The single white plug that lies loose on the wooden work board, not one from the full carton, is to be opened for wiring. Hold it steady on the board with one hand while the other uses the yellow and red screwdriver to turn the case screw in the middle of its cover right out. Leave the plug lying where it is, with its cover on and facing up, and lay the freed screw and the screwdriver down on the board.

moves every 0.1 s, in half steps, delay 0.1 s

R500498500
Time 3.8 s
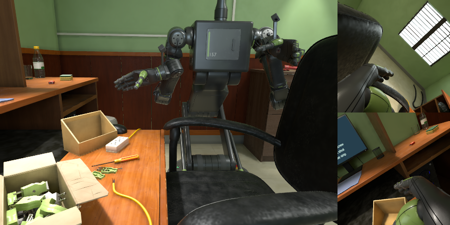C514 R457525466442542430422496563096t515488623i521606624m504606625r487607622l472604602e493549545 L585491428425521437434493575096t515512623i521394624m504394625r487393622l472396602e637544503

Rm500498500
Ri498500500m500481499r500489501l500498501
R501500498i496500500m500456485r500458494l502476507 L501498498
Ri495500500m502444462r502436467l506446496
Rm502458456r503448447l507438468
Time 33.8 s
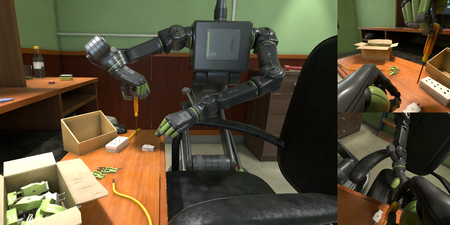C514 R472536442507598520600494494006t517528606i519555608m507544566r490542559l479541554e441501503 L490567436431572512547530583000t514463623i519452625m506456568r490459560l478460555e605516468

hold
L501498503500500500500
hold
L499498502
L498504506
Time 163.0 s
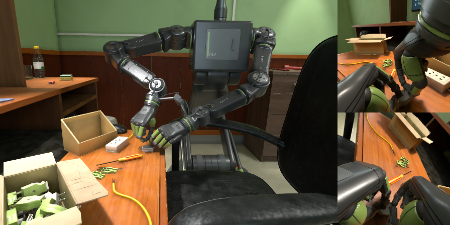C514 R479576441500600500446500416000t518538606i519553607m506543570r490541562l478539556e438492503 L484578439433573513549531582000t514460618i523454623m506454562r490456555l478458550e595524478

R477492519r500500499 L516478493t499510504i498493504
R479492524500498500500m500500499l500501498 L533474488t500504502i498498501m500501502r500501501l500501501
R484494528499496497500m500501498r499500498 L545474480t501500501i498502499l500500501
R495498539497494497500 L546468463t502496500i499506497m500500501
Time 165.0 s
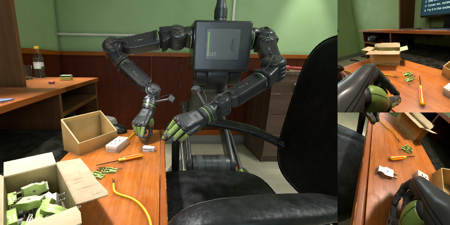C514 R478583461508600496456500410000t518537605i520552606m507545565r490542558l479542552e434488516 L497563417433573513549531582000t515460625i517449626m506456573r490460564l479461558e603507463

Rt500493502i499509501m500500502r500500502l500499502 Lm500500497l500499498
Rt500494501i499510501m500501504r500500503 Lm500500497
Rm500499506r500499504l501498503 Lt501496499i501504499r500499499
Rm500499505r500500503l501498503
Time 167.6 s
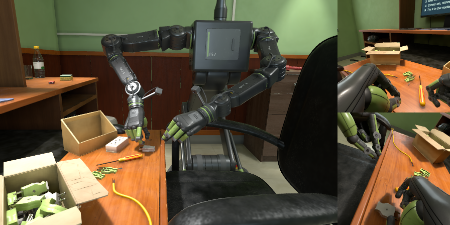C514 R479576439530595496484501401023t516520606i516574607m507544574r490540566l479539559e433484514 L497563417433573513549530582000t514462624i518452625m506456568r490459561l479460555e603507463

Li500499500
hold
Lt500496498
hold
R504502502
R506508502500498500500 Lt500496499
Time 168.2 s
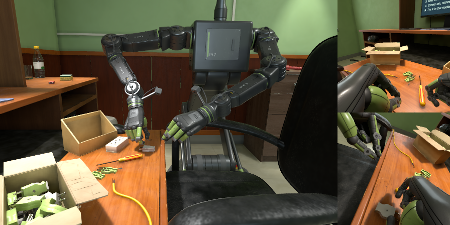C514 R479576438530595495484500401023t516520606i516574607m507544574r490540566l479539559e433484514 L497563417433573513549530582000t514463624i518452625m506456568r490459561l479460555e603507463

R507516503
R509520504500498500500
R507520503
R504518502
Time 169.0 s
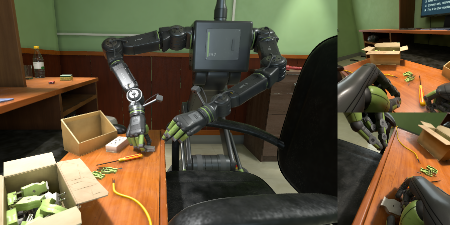C514 R481584439531595496486501401023t516520606i516574607m507544574r490540566l479539559e435489511 L497563417433573513549530582000t514463624i518452625m506456568r490459561l479460555e603507463

R501506503
Rm499500501
R500504504500500500500m499500502
hold
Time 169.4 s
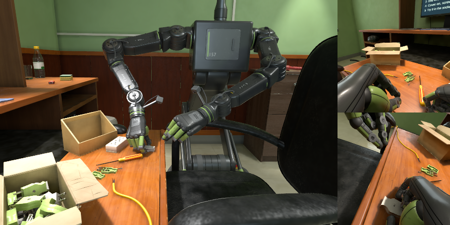C514 R481585438530595496486500401023t516520606i516574607m506543572r490540566l479539559e435490511 L497563417433573513549531582000t514463624i518452625m506456568r490459561l479460555e603507463

Rm500500503
hold
R501502503m500500504
R501500503
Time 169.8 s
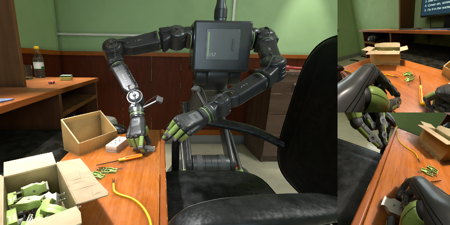C514 R481585438530595495486499401023t516520606i516574607m506543573r490540566l479539559e435490511 L497563417433573513549531582000t514463624i518452625m506456568r490459561l479460555e603507463

R501498503t501505500i501495500m500501502
Rm500501500
R501500503i501495500
Rt500502500i500495500
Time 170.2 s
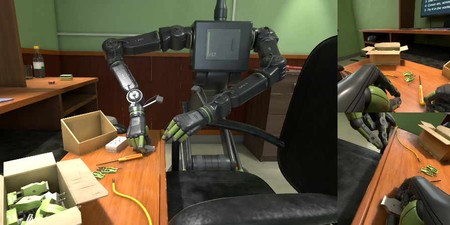C514 R481585439530595496486500401017t517524606i517570607m506544574r490540566l479539559e435490511 L497563417433573513549530582000t514463624i518452625m506456568r490459561l479460555e603507463

Ri500495500
Rt499497500i500495500
Ri500498500
Rt500502499i500497499
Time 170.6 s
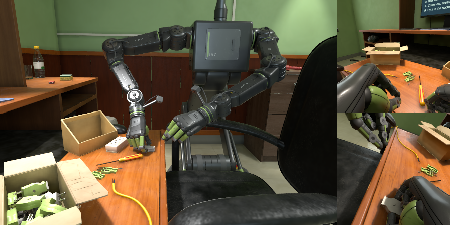C514 R481584439530595496486500401015t517525607i517566608m506544573r490540566l479539559e435490511 L497563417433573513549530582000t514463624i518452625m506456568r490459561l479460555e603507463

Rt501508498i501495497m500500497r500500497l500501498
Rt501511497i501492496l501500497
Rt501508497m500500497r500500497l501501497
Rt500506498i501493498m500500497r500500497l501501497
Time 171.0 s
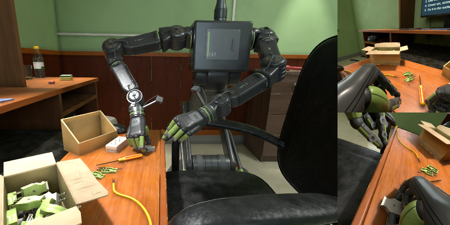C514 R481585439530595496486500401013t517526606i518564607m506544571r490540563l479539557e435490511 L497563417433573513549530582000t514463624i518452625m506456568r490459561l479460555e603507463

R502496501t500505498i501494498m500500497r500500497
R502492501t500503499i501495499m500500497r500500497l500500498
R502482501i501495498m500500497r500500497l500500498
R502468501m500500497l500500498
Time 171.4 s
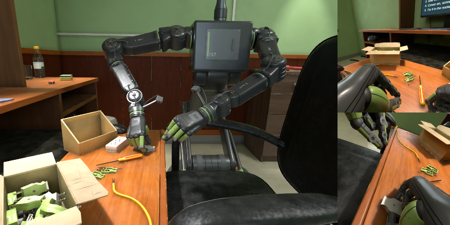C514 R481584439531595496486500401012t517527607i517565608m506544568r490540560l479540554e435489511 L497563417433573513549530582000t514463624i518452625m506456568r490459561l479460555e603507463

R501460503r500501498l500501498
R501462503m500501498
R502474501
R500488500r499501499l500501500
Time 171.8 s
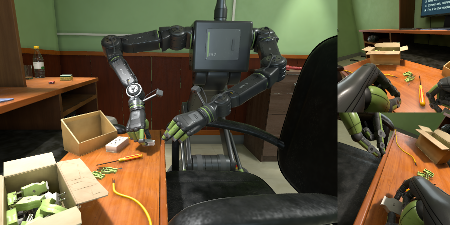C514 R481577439531595496486500401012t518527607i518565608m506544565r490541558l479541552e433485513 L497563417433573513549531582000t514463624i518452625m506456568r490459561l479460555e603507463

hold
R502496501
hold
R497496497500504500500
R490496487500510500500
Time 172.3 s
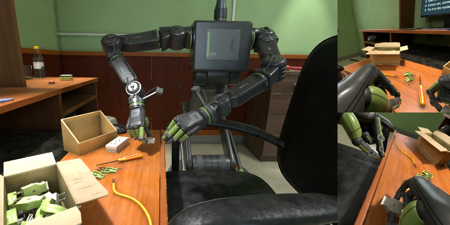C514 R481576439531595496486500401013t518527607i518565608m506545564r490542557l478542552e433484514 L497563417433573513549530582000t514463624i518452625m506456568r490459561l479460555e603507463

R479494476500518500500
R469492465500528500500
R461492458499534502500
R463490454499536502500
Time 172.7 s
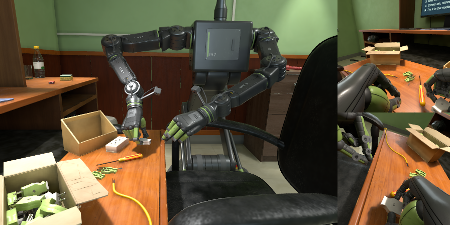C514 R476575434530595492473500404013t518527607i518565608m506545564r490542557l478542552e434485513 L497563417433573513549530582000t514463624i518452625m506456568r490459561l479460555e603507463

R462490456499536502500
R462490456500536500500
R462490456500536500500e510506472
R463490454499536502500
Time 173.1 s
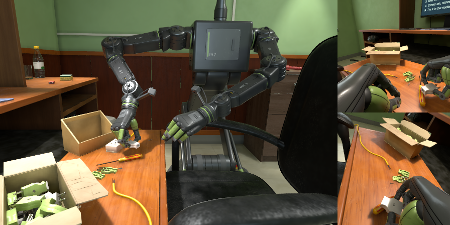C514 R466574422526595484445501416013t518527607i518565608m506545564r490542557l478542552e436488507 L497563417433573513549530582000t514463624i518452625m506456568r490459561l479460555e603507463

R462490456499536502500
R458494459499534502500
R454498464499534502500
R452502465499536502500
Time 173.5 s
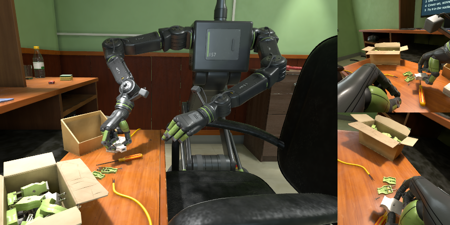C514 R458573413521595478427500432013t518527607i518565608m506545564r490542557l478542552e438490502 L497563417433573513549530582000t514463624i518452625m506456568r490459561l479460555e604507463

R449504466499536502500
R448504468500534500500
R447504467500536500500t499502499r500501499 Lt500496499
R448504468499536502500t499503498i501494497
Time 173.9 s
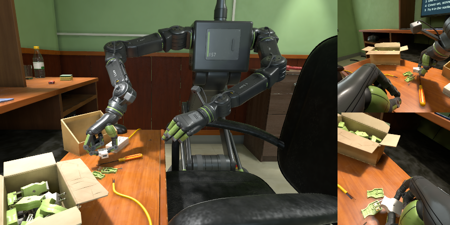C514 R447574405515595473412501453013t518527607i518565608m506545564r490542557l478542552e442493496 L497563417433573513549530582000t514463624i518452625m506456568r490459561l479460555e604507463

R448504468499534502500
R448504468499534502500t499504498i501493497l500500499e535516456 Li500499500
R452506469499532502500t499503498i501494497m500500499e540516451
R462510476499528502500t499504498i501493497e542518457
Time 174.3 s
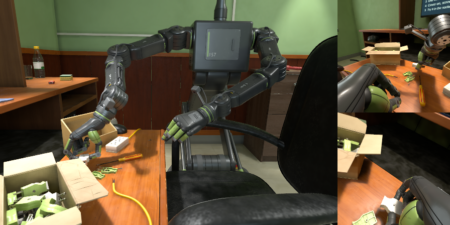C514 R433576397506595470402501481013t517527607i518565608m506545564r490543557l478542551e450498485 L497563417433573513549530582000t514463624i518452625m506456568r490459561l479460555e604507463

R476516486499518502500t499505498i501492497
R489522495499508502500t500506497i502491496
R497526501t500505498i502492497
R502522501t500502498i501494497
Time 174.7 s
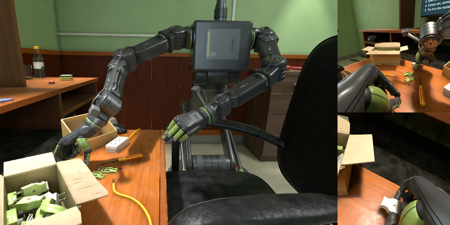C514 R428581394503595470400500492013t516527607i518565608m506545563r490543556l478542551e456502480 L497563417433573513549530582000t514463624i518452625m506456568r490459561l479460555e604507463

R504516502 Li500498500
R501510503 Lt500497499
Ri501494498
R501500503
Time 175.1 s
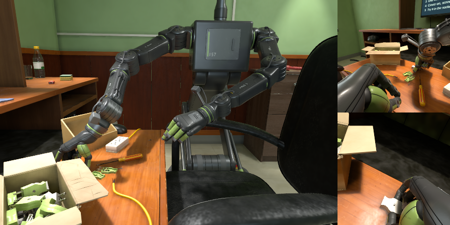C514 R428585394502595469400500492013t517527606i517565608m506545563r490543556l478542551e458504479 L497563417433573513549530582000t514463624i518452625m506456568r490459561l479460555e604507463

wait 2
R502498501t499504499i501492497
R502496501t500503499i501494498
Rt500501499i500498499
Rt500499500i500501500
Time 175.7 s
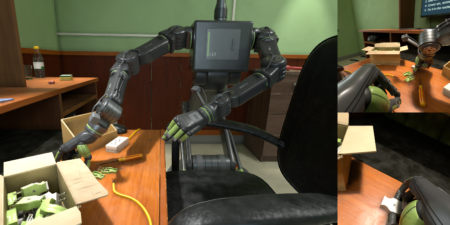C514 R428585394502595469400500492013t517527606i518565608m506545563r490543556l478542551e458504479 L497563417433573513549530582000t514463624i518452625m506456568r490459561l479460555e603507463

Rt500496500i500503500
Rt500494501i500505500
Rt499494501i499506499m500499505r500499502l501499504
Rt500498500i499504500m500498507r500498506l500499503
Rm500499509r500499505l501498506
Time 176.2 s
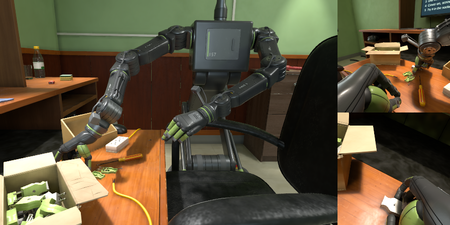C514 R428585394502595469400500492021t517522607i517570608m506544564r490542557l478541552e458504479 L497563417433573513549530582000t514463624i518452625m506456568r490459561l479460555e603507463

Rm500500506l500499503
Rm500501504r500500502l500500503
Rr500500502l500500502
Rm500500503r500500502
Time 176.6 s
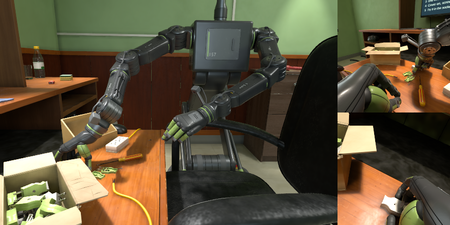C514 R428585394502595469400500492021t517522607i517572608m506543572r490541562l478540557e458504479 L497563417433573513549531582000t514463624i518452625m506456568r490459561l479460555e604507463

Rr500500502
R501496503r500500502l501500501
R501492503m500501502 L502494501t500504500i499491502m500500501r499500501l500500501
R501484503t499496500i499506499r500499501 L502490501t500517501i499476503m500500504r500500502l500500502
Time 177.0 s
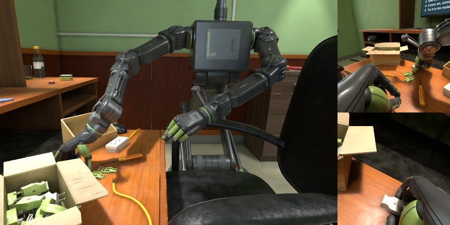C514 R428584394502595469400500492021t517522607i517572608m506543574r490541565l478539558e458504479 L497563417433573513549530582000t514463624i518452625m506456568r490459561l479460555e603507463

R504470502t499493502i499507501m500501500r500499501l500500501 L501482498t500525500i498469502m500500506r500502503l500500503
R506458502m500500499 L502476496i498472500r500501503l500500502
R510442502 L502470496r500500502l500500502
R517430505 L502470494t501503500i499494498r500500502
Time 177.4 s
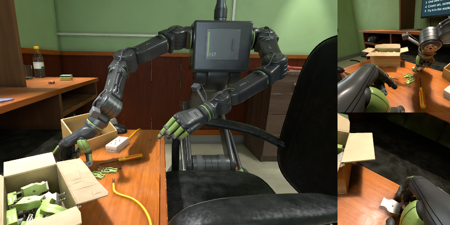C514 R429579394502595469400500492030t516516608i516579609m506544575r490540566l479539560e455501481 L497560416433573513549530582029t514484624i516425628m506456574r490460564l478460558e604504462

R527424513e468462519 L502470494
R538422522e467458521 L502474496r500500501l501501501
R547420528 L503480499t500499500
R548422531 L502486501i500501499
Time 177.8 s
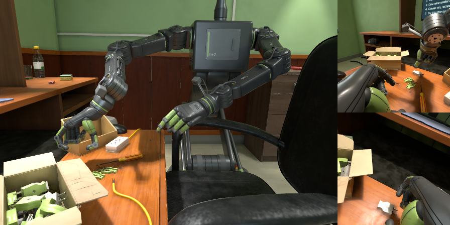C514 R434564396502595469400500492031t516515609i516579609m506544575r490540566l478539560e448493485 L497554415433573513549530582035t515488624i516419626m506456574r490460566l478460559e605499460

R541436526 Lt500499500
R529454519 Li499501500
R515476511 Lt500499500
L502498501
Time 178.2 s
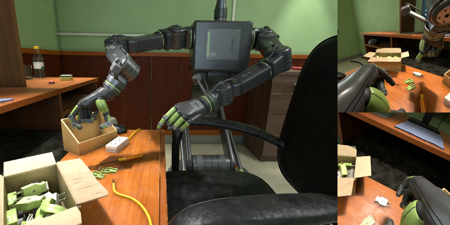C514 R443550402502595469400499492032t516515609i516579609m506544575r490540566l478539560e443487490 L497553415433573513549530582033t515487624i515420625m506456574r490460566l479461560e605498459

hold
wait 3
R504496502
hold
hold
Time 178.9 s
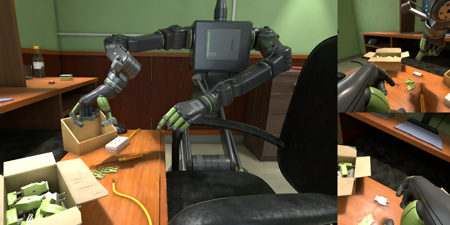C514 R443550402502595469400500492032t516515609i516579609m506544575r490540566l478539560e443487490 L497553415433573513549530582033t515486624i515420626m506456574r490460566l479461560e605498459

R502496501500502500500
hold
hold
hold
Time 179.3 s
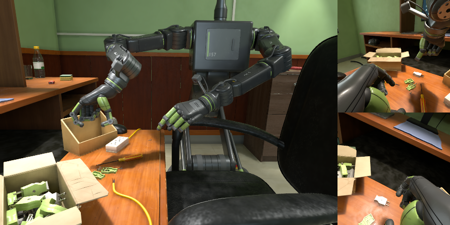C514 R443549402502595469400500493032t516515609i516579609m506544575r490540566l478539560e443487490 L497553415433573513549530582033t515486624i515420626m506456574r490460566l479461560e605498459

hold
hold
hold
hold
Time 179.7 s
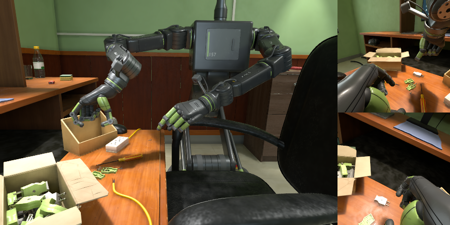C514 R443549402502595469400500493032t516515609i516579609m506544575r490540566l478539560e443487490 L497553415433573513549530582033t515486624i515420626m506456574r490460566l479461560e605498459

hold
hold
hold
hold
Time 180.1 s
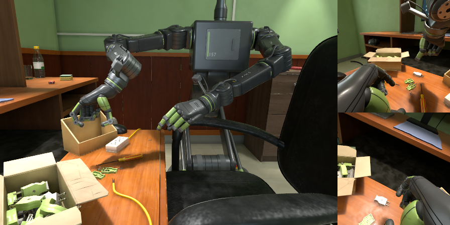C514 R443549402502595469400500493032t516515609i516579609m506544575r490540566l478539560e443487490 L497553415433573513549530582033t515486624i515420626m506456574r490460566l479461560e605498459

done
